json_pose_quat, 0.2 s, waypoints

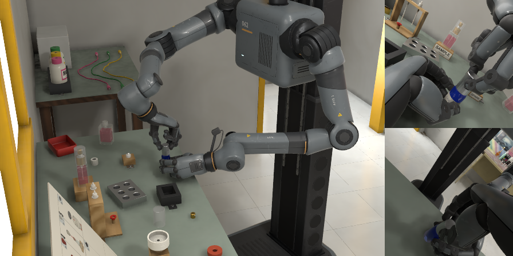R 489 12 92, 0 0 -100, -100 7 0, 15, tips 17 30 123, 25 60 123, 6 63 125, -13 42 57. L 490 26 35, 24 -91 -32, -97 -25 -1, 19, tips 17 -26 123, 25 -62 125, 6 -61 124, -14 -43 56. Base. Camera 1180 1387 884, -45 -78 -43, -86 51 -1
{"right": {"position": [0.489, 0.012, 0.092], "rotation": [0.003, 0.681, -0.732, -0.001], "gripper": 0.015, "thumb": [0.017, 0.030, 0.123], "index": [0.025, 0.060, 0.123], "middle": [0.006, 0.063, 0.125], "ring": [-0.013, 0.042, 0.057]}, "left": {"position": [0.490, 0.026, 0.035], "rotation": [0.351, 0.643, -0.499, 0.463], "gripper": 0.019, "thumb": [0.017, -0.026, 0.123], "index": [0.025, -0.062, 0.125], "middle": [0.006, -0.061, 0.124], "ring": [-0.014, -0.043, 0.056]}, "base": [0.000, 0.000, 0.000]}

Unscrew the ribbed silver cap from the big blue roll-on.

{"right": {"position": [0.489, 0.011, 0.091], "rotation": [0.007, 0.685, -0.729, 0.003], "gripper": 0.001, "thumb": [0.017, 0.042, 0.120], "index": [0.025, 0.057, 0.123], "middle": [0.006, 0.055, 0.122], "ring": [-0.013, 0.043, 0.056]}, "left": {"position": [0.491, 0.025, 0.031], "rotation": [0.349, 0.648, -0.501, 0.456], "gripper": 0.004, "thumb": [0.024, -0.071, 0.101], "index": [0.023, -0.035, 0.111], "middle": [0.006, -0.040, 0.113], "ring": [-0.013, -0.042, 0.056]}, "base": [0.000, 0.000, 0.001]}
